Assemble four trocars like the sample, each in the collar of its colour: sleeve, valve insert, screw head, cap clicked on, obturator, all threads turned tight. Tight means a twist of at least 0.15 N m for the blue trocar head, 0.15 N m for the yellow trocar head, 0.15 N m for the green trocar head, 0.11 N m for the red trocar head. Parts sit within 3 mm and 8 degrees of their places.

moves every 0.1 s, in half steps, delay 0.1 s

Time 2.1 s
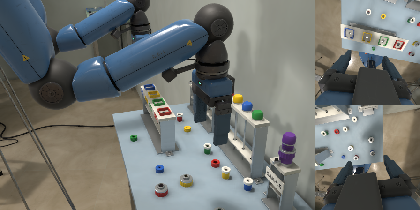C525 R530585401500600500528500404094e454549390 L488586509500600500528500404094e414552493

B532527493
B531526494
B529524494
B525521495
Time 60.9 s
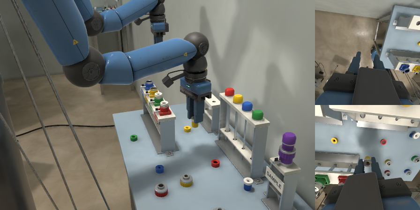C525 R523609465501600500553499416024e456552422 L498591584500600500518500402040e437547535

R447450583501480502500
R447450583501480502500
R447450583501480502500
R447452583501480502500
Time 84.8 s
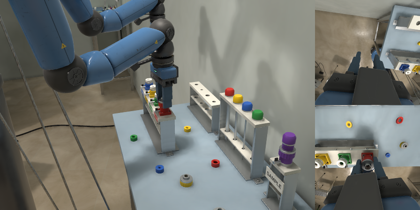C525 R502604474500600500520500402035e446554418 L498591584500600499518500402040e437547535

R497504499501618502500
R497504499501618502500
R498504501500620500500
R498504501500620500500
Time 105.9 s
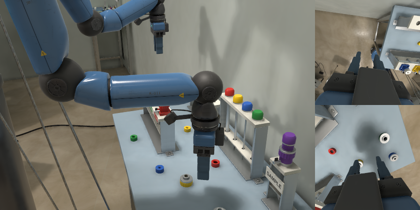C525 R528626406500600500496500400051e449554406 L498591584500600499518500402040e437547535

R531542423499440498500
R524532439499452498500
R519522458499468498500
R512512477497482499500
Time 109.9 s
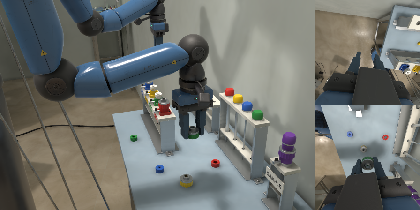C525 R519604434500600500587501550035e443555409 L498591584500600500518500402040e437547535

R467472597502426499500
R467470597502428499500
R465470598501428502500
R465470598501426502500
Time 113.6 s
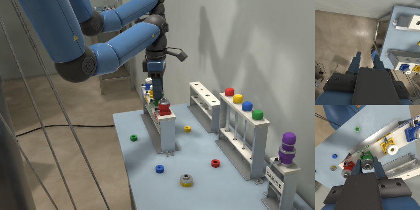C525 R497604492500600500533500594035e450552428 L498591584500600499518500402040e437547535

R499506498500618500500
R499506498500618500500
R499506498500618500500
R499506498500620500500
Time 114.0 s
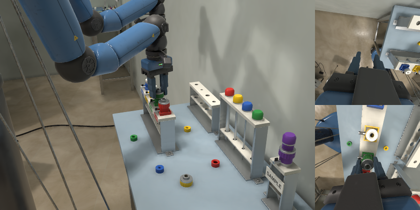C525 R498604492500600500594500534035e450552428 L498591584500600499518500402040e437547535

R499506498500620500500
R499506498500618500500
R499506498500618500500
R499506498500618500500
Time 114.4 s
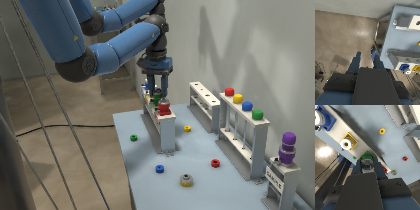C525 R498604492501600500585500447035e450552428 L498591584500600499518500402040e437547535

R499506498500618500500
R499506498501618502500
R499506498501618502500
R499506498500618500500
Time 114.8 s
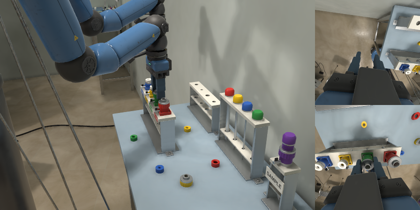C525 R498604492500600500513500401035e450552428 L498591584500600500518500402040e437547535

R499506498500620500500
R497506499500620500500
R497506499500618500500
R497506499501618502500
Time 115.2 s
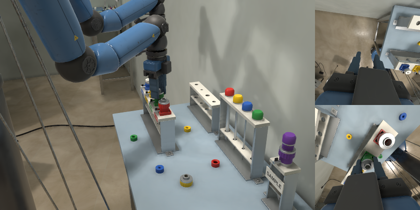C525 R498604492500600500431500428035e450552428 L498591584500600500518500402040e437547535

R499506498501618502500
R498506501500618500500
R498506501500620500500
R500506500501610502500
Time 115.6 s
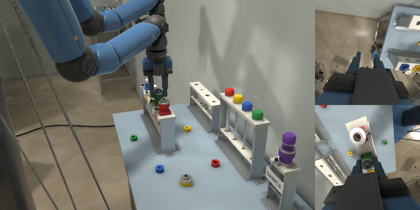C525 R498604492500600500400500509035e450552428 L498591584500600500518500402040e437547535

R500506500501568502500
R500504500500526500500
hold
hold
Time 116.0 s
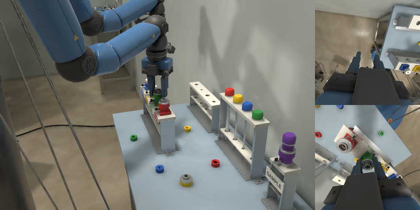C525 R498604492500600500408500539035e450552428 L498591584500600499518500402040e437547535

R500506500500502500510
hold
hold
R500504500500490500500
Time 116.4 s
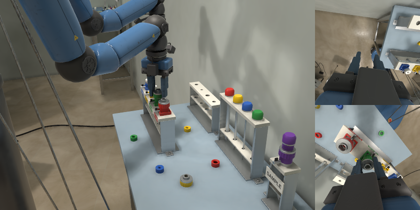C525 R498604492500600500408500539036e450551428 L498591584500600500518500402040e437547535

R500504500500448500500
R500500500500406500500
R499500498500388500500
R497500499500384500500
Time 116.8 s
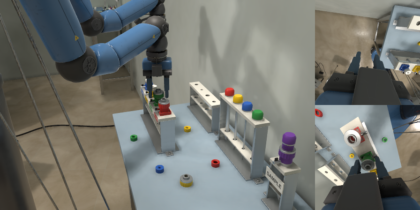C525 R498605492500600500402500481045e450552428 L498591584500600499518500402040e437547535

R500498500500382500500
R500498500500382500500
R500500500500382500500
R500500500500382500500
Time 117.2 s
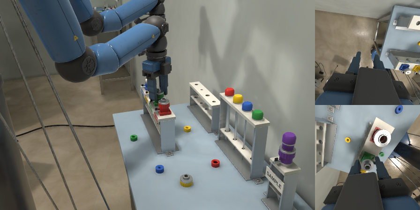C525 R497605492500600500454500411045e450552428 L498591584500600499518500402040e437547535

R500500500500384500500
R500500500500384500500
R499500498498382501500
R500500500498382501500
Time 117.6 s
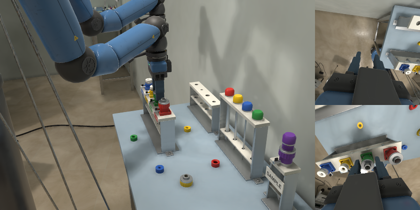C525 R497605492500600500540500408045e450552428 L498591584500600499518500402040e437547535

R500500500500384500500
R500500500500382500500
R500498500500382500500
R500498500500384500500
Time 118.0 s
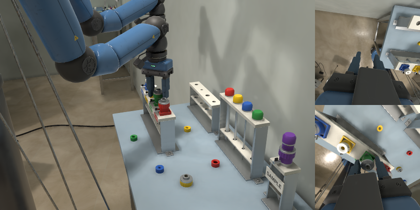C525 R498605492500600500596500473045e450552428 L498591584500600499518500402040e437547535

R500500500500382500500
R500500500500382500500
R500500500500384500500
R500500500500384500500
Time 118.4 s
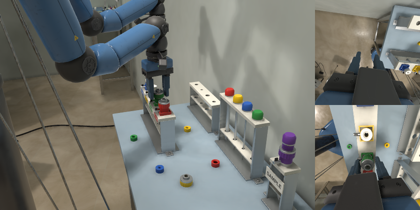C525 R498605492500600500581500558045e450552428 L498591584500600499518500402040e437547535

R500500500500382500500
R499498498500382500500
R499498498500382500500
R498500501502382499486
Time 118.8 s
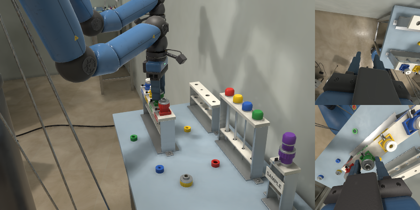C525 R498604492500600500505500600045e450552428 L498591584500600499518500402040e437547535

R498500501502384499500
R500500500500392500500
R500500500500432500500
R500500500500484500500
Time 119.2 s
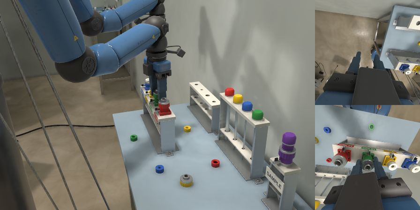C525 R497605492500600500437499578036e450552428 L498591584500600499518500402040e437547535

R499500498500546500500
R499500498500594500494
R500500500500614500500
R500500500500616500500
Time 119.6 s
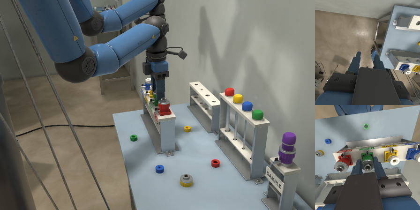C525 R497605492500600500489500599036e450552428 L498591584500600499518500402040e437547535

R500500500500618500500
R500500500500618500500
R500500500500616500500
R500500500500616500500
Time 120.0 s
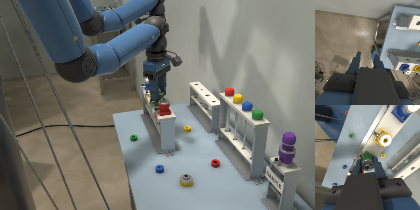C525 R497605492500600500571500571036e450552428 L498591584500600499518500402040e437547535

R500500500500618500500
R500500500500618500500
R500500500500618500500
R500500500500618500500
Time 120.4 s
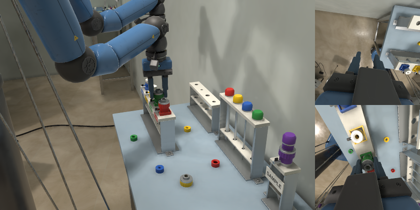C525 R498605492500600500599500489036e450552428 L498591584500600499518500402040e437547535

R499500498500618500500
R499500498500616500500
R500500500500616500500
R500500500500618500500
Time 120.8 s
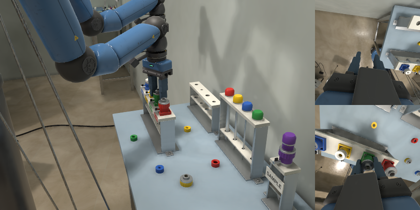C525 R498605492500600499554499416036e450552428 L498591584500600499518500402040e437547535

R500500500502618499500
R500500500502618499500
R500500500500618500500
R500500500500616500500
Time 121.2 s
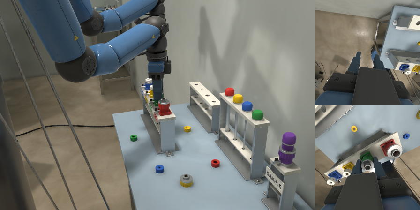C525 R498605492500600499468499405036e450552428 L498591584500600500518500402040e437547535

R498500501500616500500
R498500501502618499500
R500500500502618499500
R500500500500616500500
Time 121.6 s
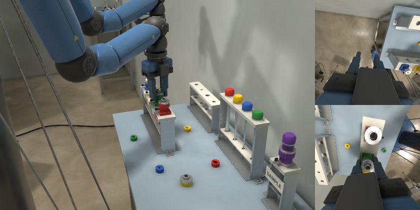C525 R498605492500600500406500465036e450552428 L498591584500600500518500402040e437547535

R500500500500618500500
R500500500500610500500
R500500500500568500500
hold
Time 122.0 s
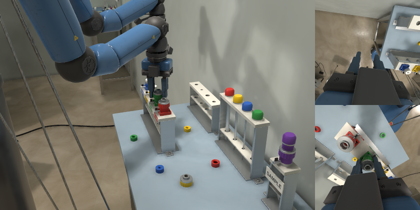C525 R497605492500600500407500537036e450552428 L498591584500600499518500402040e437547535

hold
R500500500500500500500
R500500500500500500510
R500500500500502500509
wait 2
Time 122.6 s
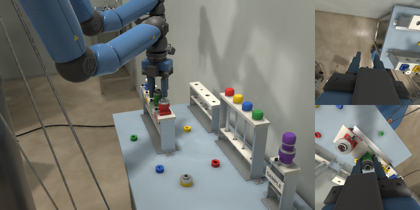C525 R498605492500600500408500539041e450552428 L498591584500600499518500402040e437547535

R500500500500490500500
R500498500500448500500
R500498500500406500500
R500500500500388500500
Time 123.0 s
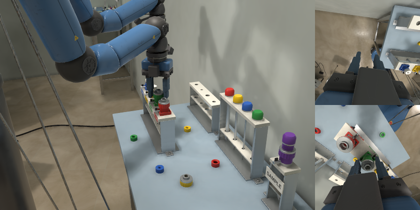C525 R498605492500600500401500513045e450552428 L498591584500600499518500402040e437547535

R498500501500384500500
R498500501500382500500
R500498500500382500500
R499500498500382500500
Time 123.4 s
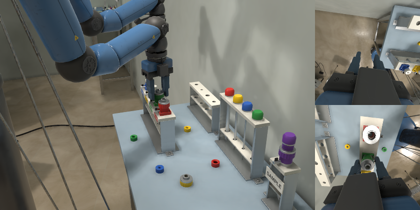C525 R497605492500600500427500432045e450552428 L498591584500600499518500402040e437547535

R499500498500382500500
R500500500500382500500
R500498500500384500500
R500500500500384500500
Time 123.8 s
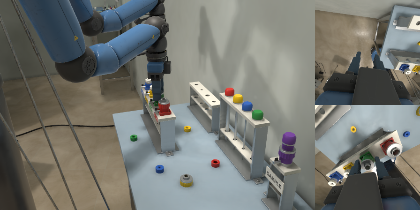C525 R497605492500600500508500400045e450552428 L498591584500600499518500402040e437547535

R500500500500382500500
R500500500500382500500
R499500498500382500500
R499500498500384500500
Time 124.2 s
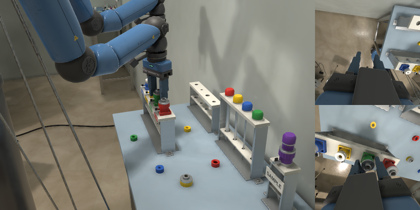C525 R498605492500600500582500443045e450552428 L498591584500600499518500402040e437547535

R500498500499384498500
R500498500499382498500
R500500500500382500500
R500500500500382500500
